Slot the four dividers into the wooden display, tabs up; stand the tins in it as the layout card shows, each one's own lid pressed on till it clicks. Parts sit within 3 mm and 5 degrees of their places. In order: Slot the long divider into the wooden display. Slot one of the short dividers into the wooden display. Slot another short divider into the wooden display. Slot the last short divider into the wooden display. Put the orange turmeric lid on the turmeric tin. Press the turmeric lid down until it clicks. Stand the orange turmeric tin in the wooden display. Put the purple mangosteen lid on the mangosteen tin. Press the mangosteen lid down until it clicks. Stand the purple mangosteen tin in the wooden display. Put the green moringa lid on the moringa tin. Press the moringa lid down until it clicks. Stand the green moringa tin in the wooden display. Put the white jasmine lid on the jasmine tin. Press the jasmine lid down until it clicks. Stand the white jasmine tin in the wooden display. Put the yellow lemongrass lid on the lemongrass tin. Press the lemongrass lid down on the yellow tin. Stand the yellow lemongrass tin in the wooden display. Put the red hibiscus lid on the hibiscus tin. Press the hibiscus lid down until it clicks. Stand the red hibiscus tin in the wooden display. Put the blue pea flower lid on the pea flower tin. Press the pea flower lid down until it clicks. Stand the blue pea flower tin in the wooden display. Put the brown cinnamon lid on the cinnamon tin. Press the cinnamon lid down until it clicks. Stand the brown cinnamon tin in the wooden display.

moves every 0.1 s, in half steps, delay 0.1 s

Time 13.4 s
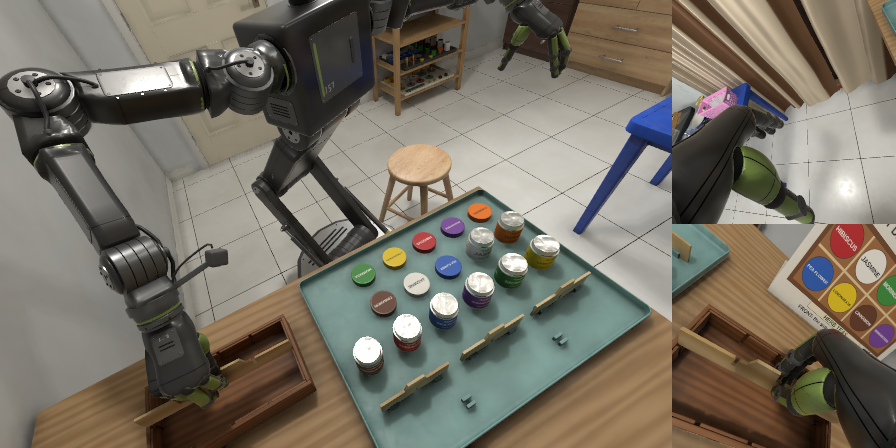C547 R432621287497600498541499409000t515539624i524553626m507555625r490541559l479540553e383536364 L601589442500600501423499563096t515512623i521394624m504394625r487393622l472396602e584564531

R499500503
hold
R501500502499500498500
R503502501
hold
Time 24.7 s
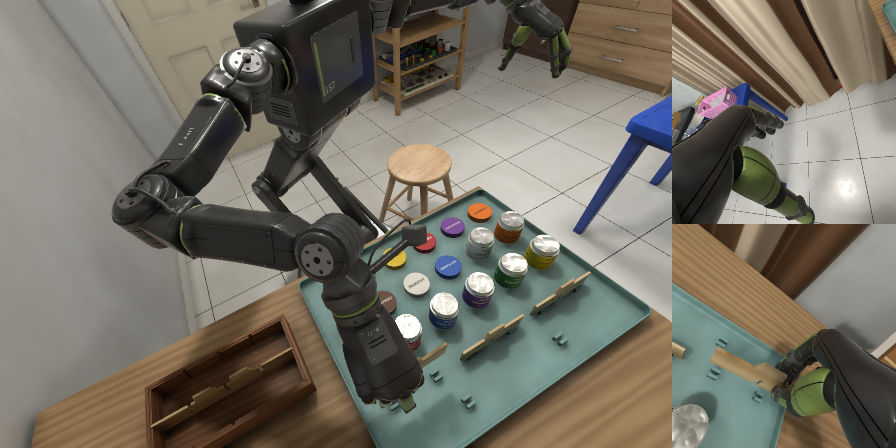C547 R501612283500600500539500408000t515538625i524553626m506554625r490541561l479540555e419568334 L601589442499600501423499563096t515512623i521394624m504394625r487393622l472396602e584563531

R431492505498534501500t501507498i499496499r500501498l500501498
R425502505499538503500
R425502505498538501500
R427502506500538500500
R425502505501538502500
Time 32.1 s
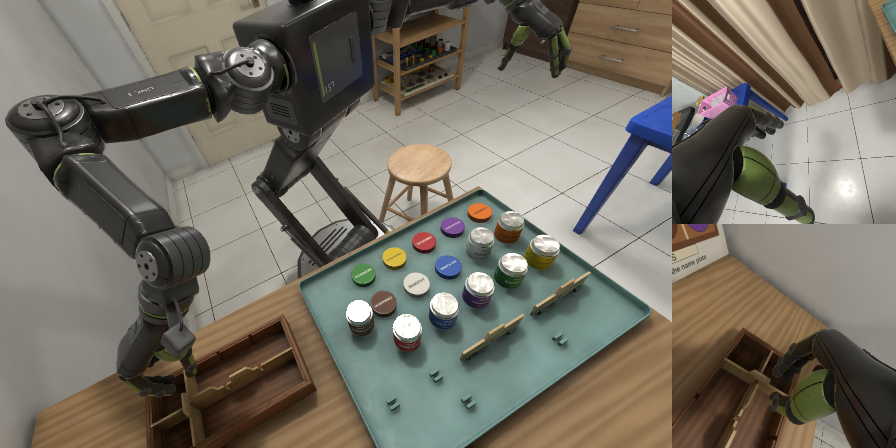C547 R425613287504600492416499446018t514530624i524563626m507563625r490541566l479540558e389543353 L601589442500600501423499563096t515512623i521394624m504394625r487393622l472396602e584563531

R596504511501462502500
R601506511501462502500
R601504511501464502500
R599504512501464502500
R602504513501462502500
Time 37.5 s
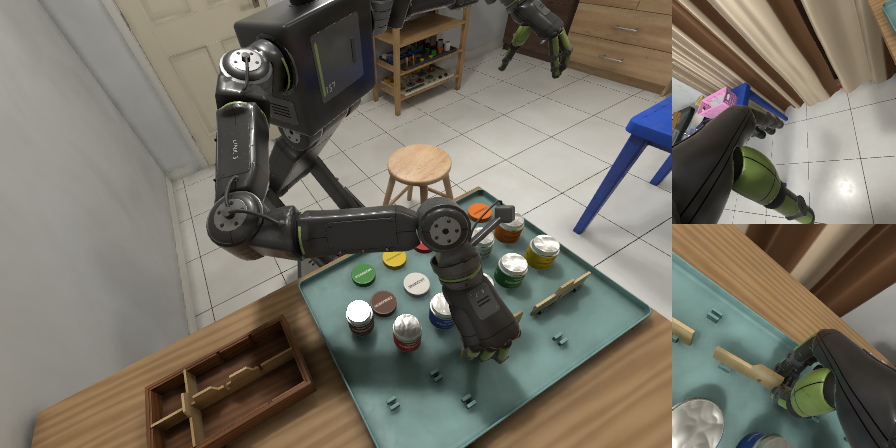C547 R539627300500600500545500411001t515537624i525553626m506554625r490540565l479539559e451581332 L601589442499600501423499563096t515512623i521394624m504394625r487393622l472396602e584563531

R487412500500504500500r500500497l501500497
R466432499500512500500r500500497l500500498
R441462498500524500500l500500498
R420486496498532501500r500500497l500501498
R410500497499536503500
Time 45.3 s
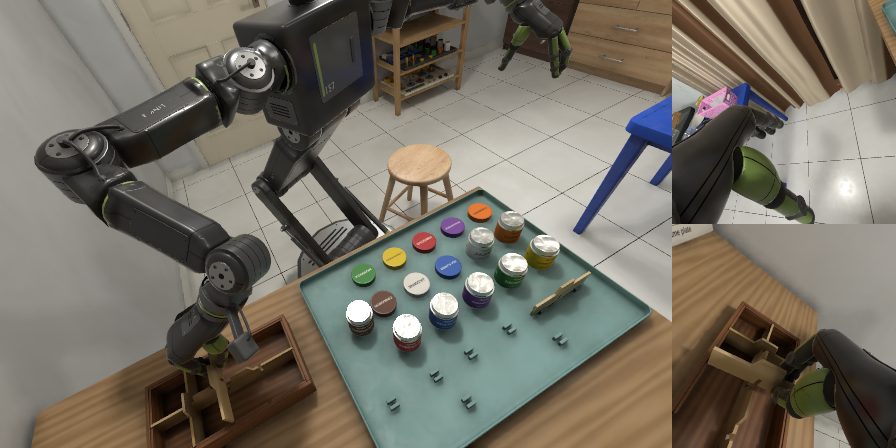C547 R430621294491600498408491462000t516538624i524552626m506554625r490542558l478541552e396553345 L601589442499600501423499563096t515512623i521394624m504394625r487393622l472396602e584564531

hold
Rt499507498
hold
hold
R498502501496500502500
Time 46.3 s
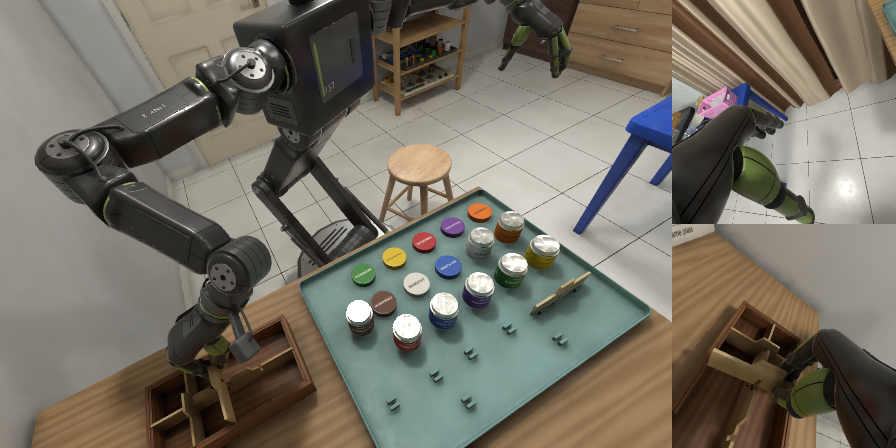C547 R429622294491599495408490462000t515538624i524552626m506554625r490542558l478541552e396553345 L601589442499600501423499563096t515512623i521394624m504394625r487393622l472396602e584564531

R499504503496502497500
R502504504495500498500
R503504501495498498500
R500504500495498498500
R498502501496498497500
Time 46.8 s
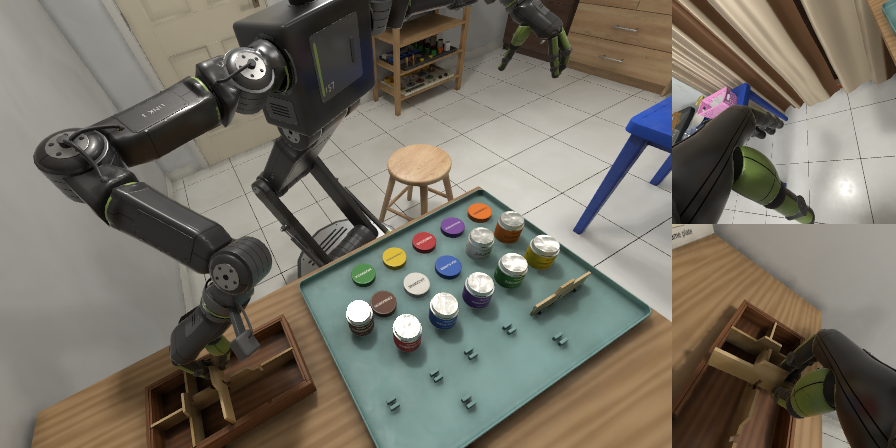C547 R429624293493599491408490462000t515538624i524552626m506554625r490542558l478541552e396552346 L601589442499600501423499563096t515512623i521394624m504394625r487393622l472396602e584564531

R499502503496498497500
R499504503
R500506504497502499500
hold
hold
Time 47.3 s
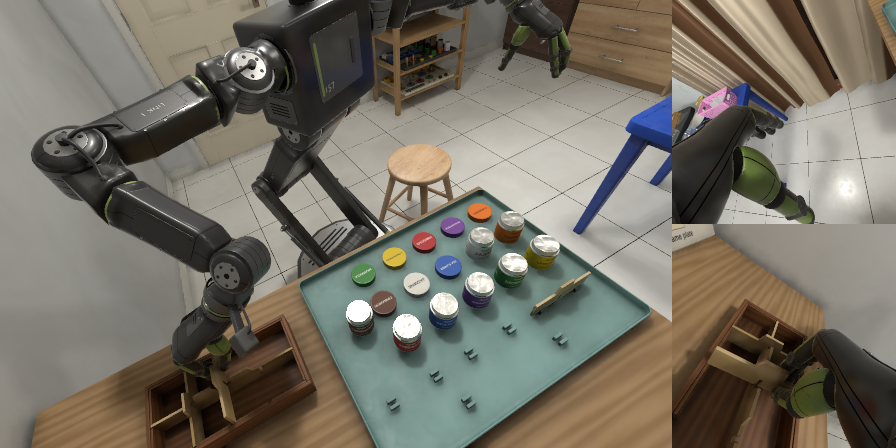C547 R429625294494599489408490463000t515538624i524552626m506554625r490542558l478541552e395552346 L601589442499600501423499563096t515512623i521394624m504394625r487393622l472396602e584564531

hold
R501490502
R501482502
R500478500
R498482501
R499488503
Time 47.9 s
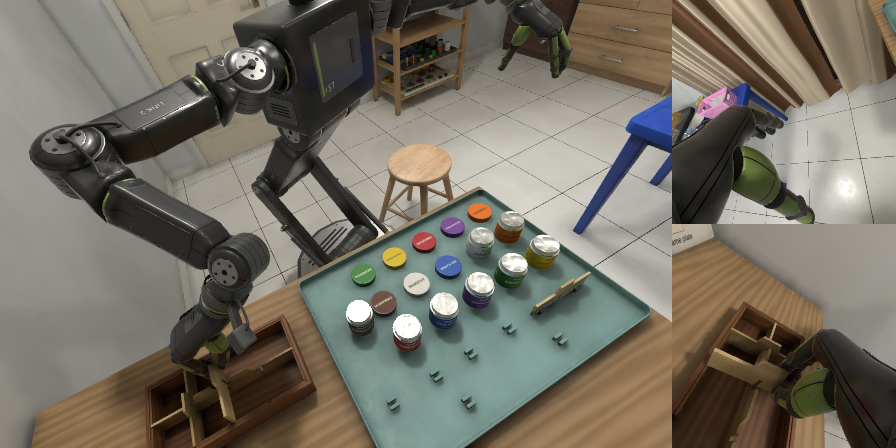C547 R429622294494599489408491463000t515538624i524552626m506554625r490542558l478541552e395551347 L601589442499600501423499563096t515512623i521394624m504394625r487393622l472396602e584564531

hold
hold
hold
R502494499506502504500
R504492498512504506500
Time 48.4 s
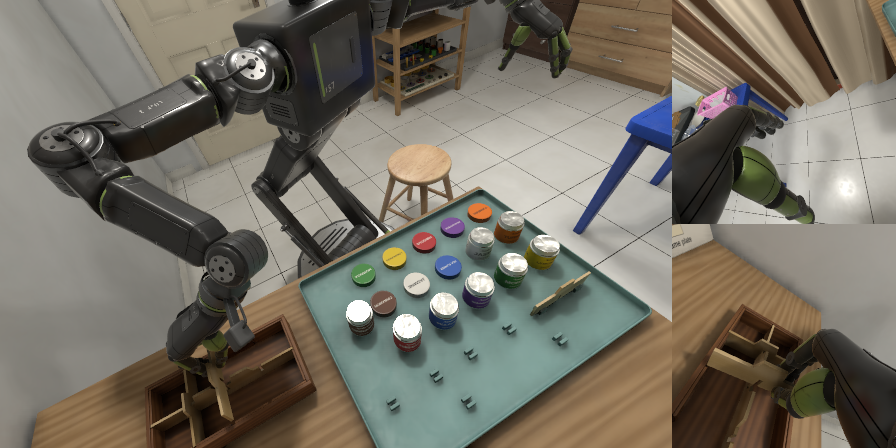C547 R429621294493599491408490463000t515538624i524552626m506554625r490542558l478541552e395551347 L601589442499600501423499563096t515512623i521394624m504394625r487393622l472396602e584564531

R505492497512504507500
R504494498511504508500
R502496499
hold
R499498503500500500500
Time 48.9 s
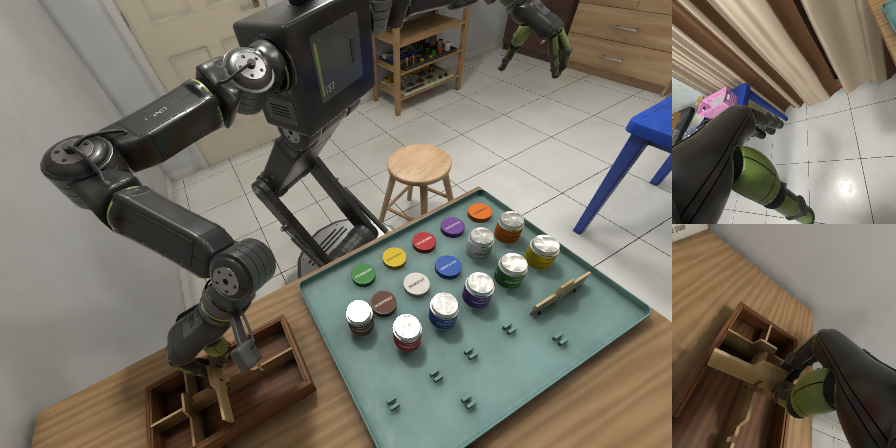C547 R430620294489599499407489465000t515538624i524552626m506554625r490542558l478541552e398555344 L601589442499600501423499563096t515512623i521394624m504394625r487393622l472396602e584564531

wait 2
R498500501
R498504501
R498506501
R498504501
R496504502499500498500
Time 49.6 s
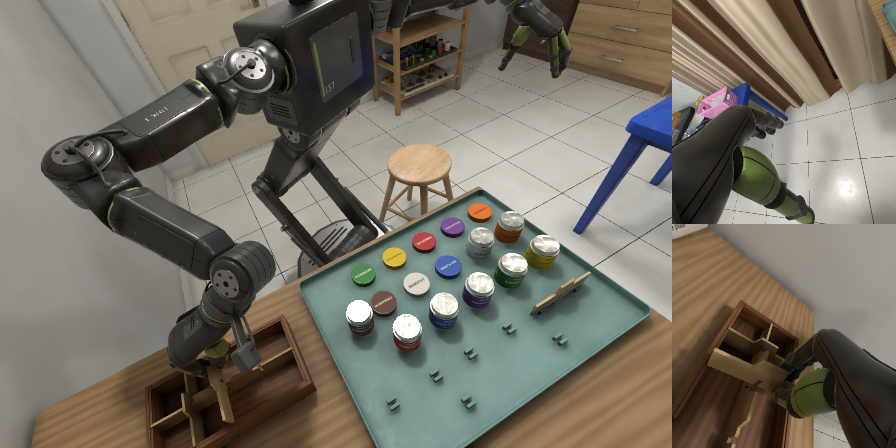C547 R429622293488599499407489465000t515538624i524552626m506554625r490542558l478541552e398555344 L601589442499600501423499563096t515512623i521394624m504394625r487393622l472396602e584564531

R496504502
R499504503496502497500
R503504501494502496500
R501504502494500496500
R499502503495498498500
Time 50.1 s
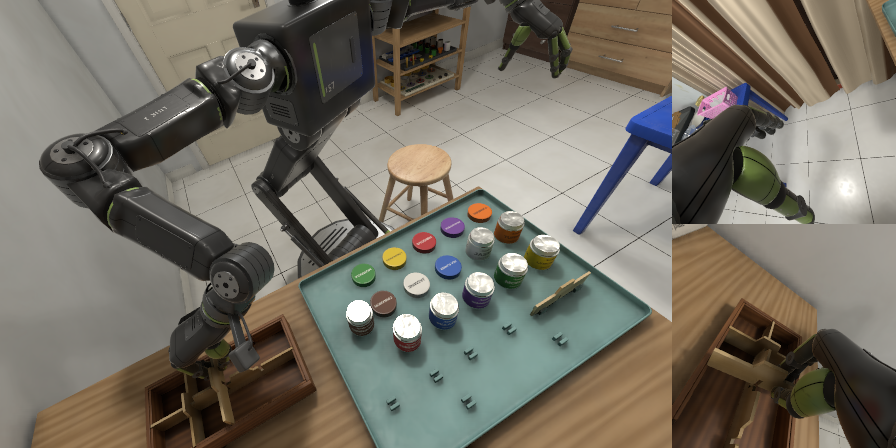C547 R429624293491599495407490466000t515538624i524552626m506554625r490542558l478541552e397554345 L601589442499600501423499563096t515512623i521394624m504394625r487393622l472396602e584564531

R498502501496498500500
R499502503497498499500
R500504504
R500506504497502499500m500498500
R499504503497502499500
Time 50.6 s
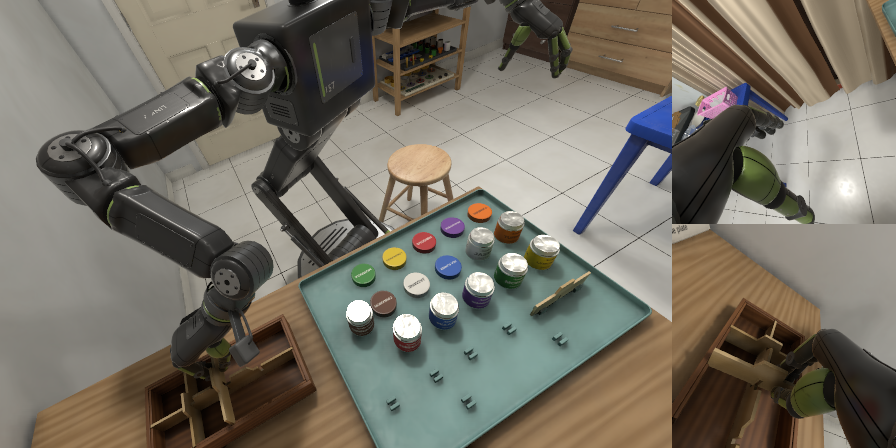C547 R429625293492599492407490465000t515538624i524552626m506554626r490542558l478541552e397553345 L601589442499600501423499563096t515512623i521394624m504394625r487393622l472396602e584564531

hold
hold
R501496502
R501498502t501509497i498495498m500497498
R503502501500500504500t501514495i498492497m500494497
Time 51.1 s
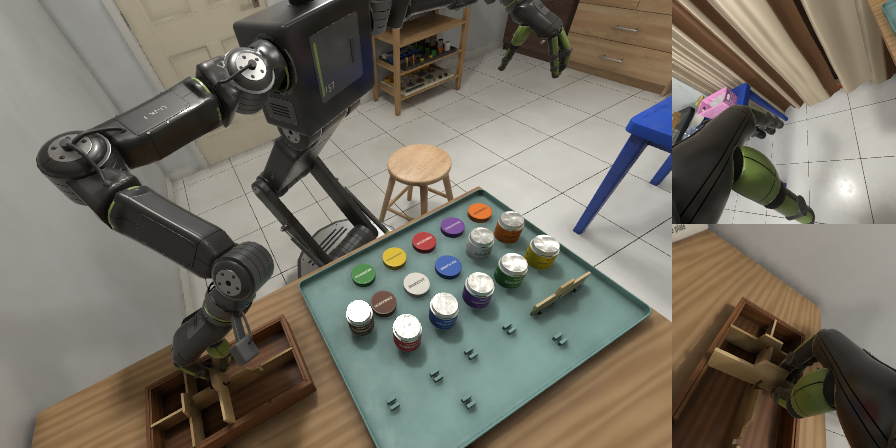C547 R429625294492599492407490466000t515538624i524552626m506554626r490542558l478541552e397553345 L601589442499600501423499563096t515512623i521394624m504394625r487393622l472396602e584564531

R503510501501502506500t502517494i497491496r500501499l500501499
R503518501m499493497r500501498
R501522502501500502500
R501522502
R501520502
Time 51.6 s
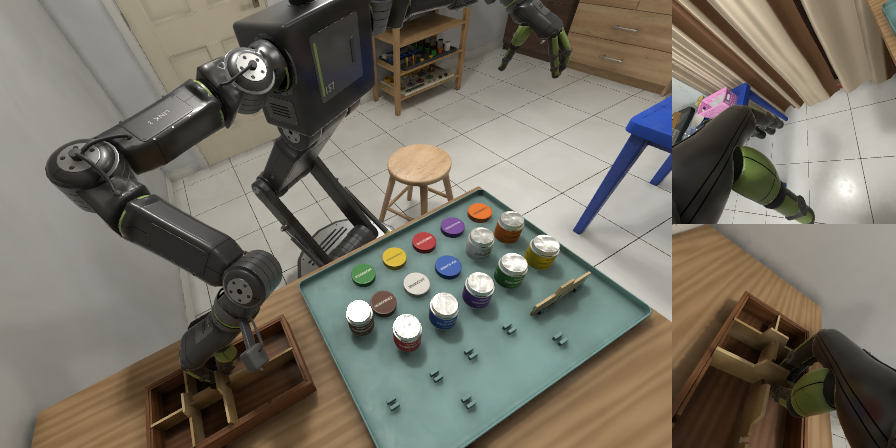C547 R429631293489599493407487466000t515539624i523552626m506554626r490543557l478542551e399557343 L601589442499600501423499563096t515512623i521394624m504394625r487393622l472396602e584564531

R499512503
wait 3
Rt501508497i499495498m500496498
Rt500499500i500499500m500499500
Rt500498500i500502500m500502500
Rt500496500i500504500m500504500
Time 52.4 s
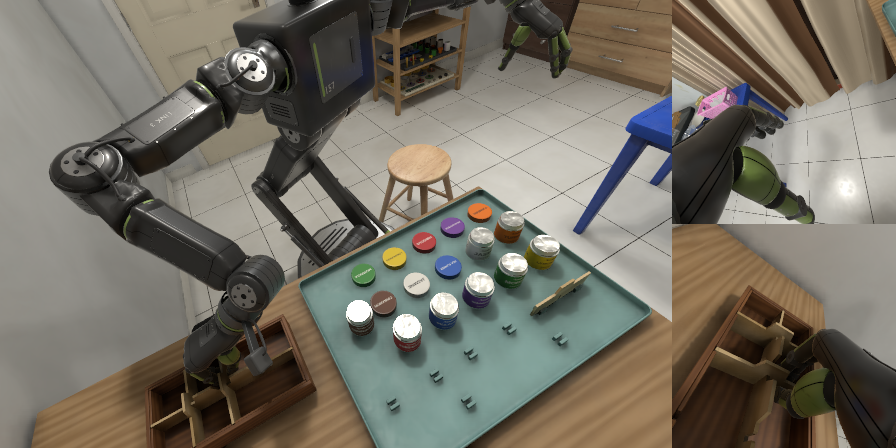C547 R429632294489599493407487466002t514537624i523553626m506555626r490543556l478542551e399557343 L601589442499600501423499563096t515512623i521394624m504394625r487393622l472396602e584564531

Rt500493500i500509499m500509499r500499502l500500501
Rt500493500i500510499r500498504l500499504
Rt501497500i500507500m500504500r500499503l500499503
Ri500503500r500497504l501498505
R501482502r500499505
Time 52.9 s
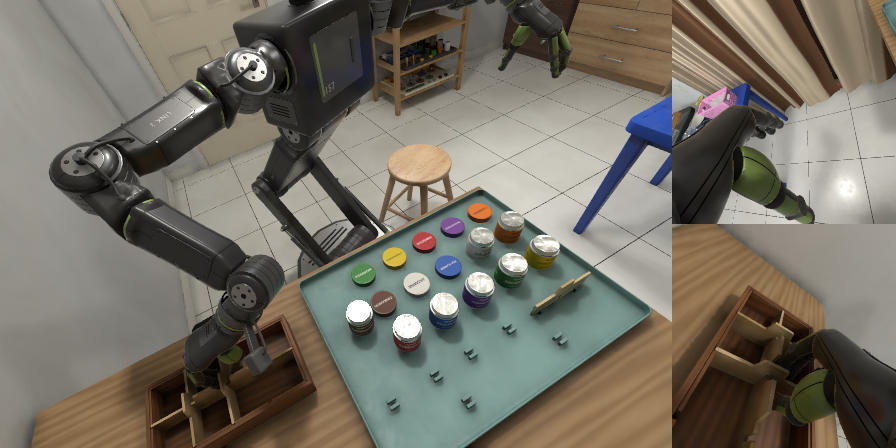C547 R429632294489599493407487466018t515531624i523563625m506563626r490541561l478540555e399557343 L601589442499600501423499563096t515512623i521394624m504394625r487393622l472396602e584564531

R501452502l501499504
R505422502r500501503
R512404503
R532418507500492500500r500500501
R559458511503478501500
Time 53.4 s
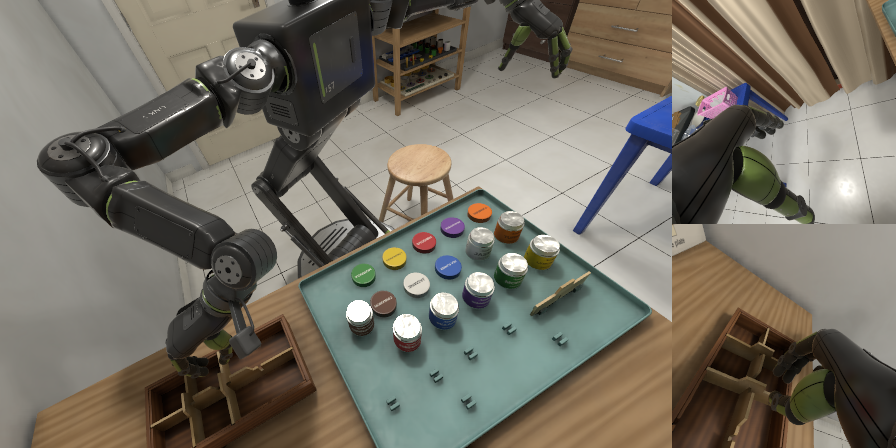C547 R431616294489599492407487466017t515531624i523563625m506563626r490540565l479539559e397553345 L601589442499600501423499563096t515512623i521394624m504394625r487393622l472396602e584564531

R582490513503468501500
R598502515502466499500
R606504517504464498500
R610504520504464498500e559544469
R608504521502464499500e559536471
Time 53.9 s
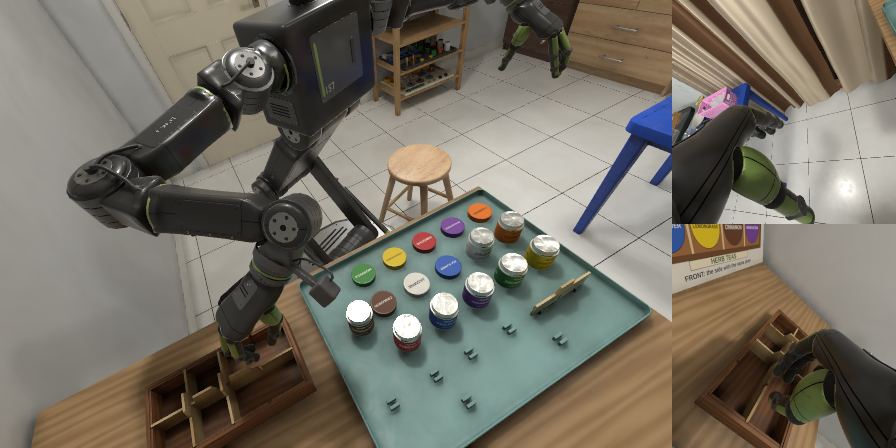C547 R458614298492599493423489437017t515531624i523563625m506563626r490540566l479539559e408564338 L601589442499600501423499563096t515512623i521394624m504394625r487393622l472396602e584563531

R607504519502464499500e567528472
R606504517504464500500
R606504517504462498500e567518478
R607506519504462498500e570504479
R605502520504464498500e571494481
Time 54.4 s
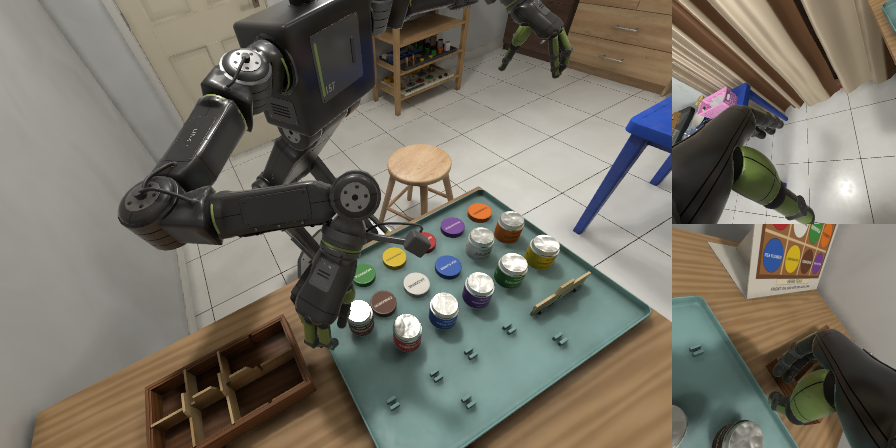C547 R488615303494600493449491414017t515531624i523563625m506563626r490540566l479539559e426569332 L601589442499600501423499563096t515512623i521394624m504394625r487393622l472396602e584564531

R605502520504464498500e570490484
R607502519504464498500e572494487
R606502517504464498500
R606504517503464496500
R606504517503464496500
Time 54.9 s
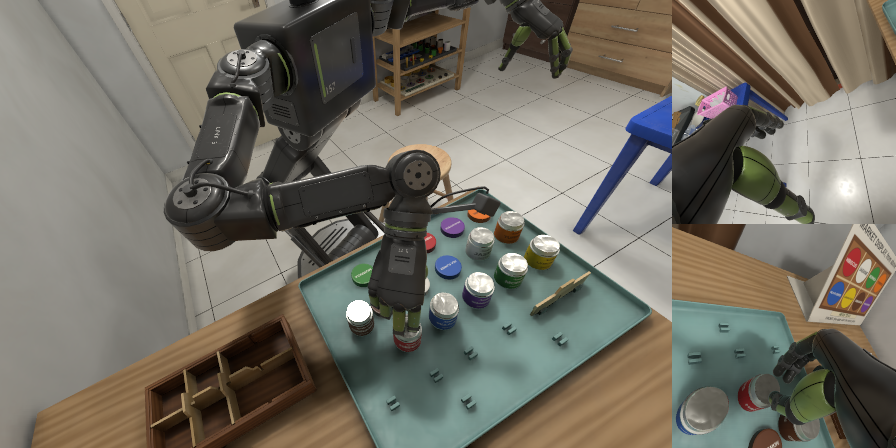C547 R514616308496600495477494403017t515531624i523563625m506563626r490540566l479539559e442568329 L601589442499600501423499563096t515512623i521394624m504394625r487393622l472396602e584564531

R604504518504464498500
R604502518504464498500
R606502517501464497500
R606502517501464497500
R606502517503464496500
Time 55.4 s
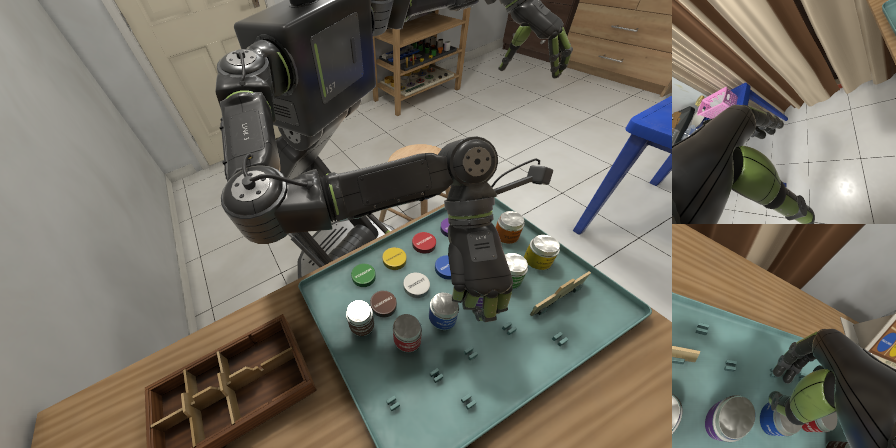C547 R546617313498600497513497401017t515531624i523563625m506563626r490540566l479539559e466570332 L601589442499600501423499563096t515512623i521394624m504394625r487393622l472396602e584564531

R606502517504462498500
R604504516504464498500
R592504515503468496500
R571502512503476496500
R544500508501484497500
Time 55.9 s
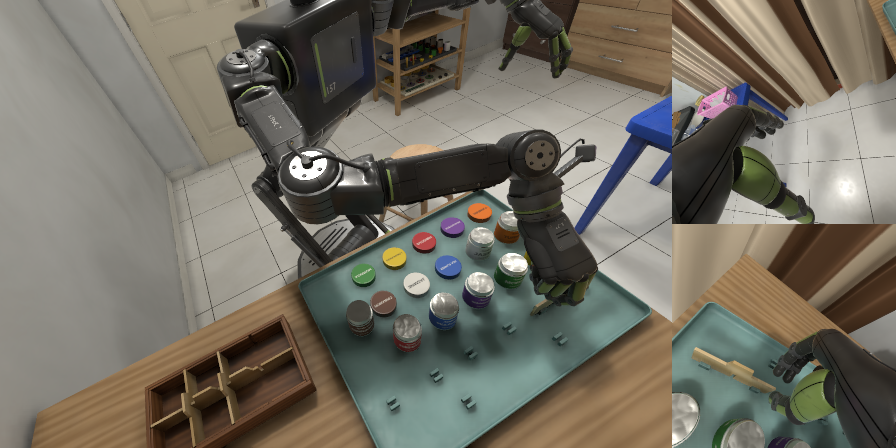C547 R572619318499600500542500409017t515531624i523563625m506563626r490540566l479539559e483569339 L601589442499600501423499563096t515512623i521394624m504394625r487393622l472396602e584564531

R516498501
hold
hold
hold
hold
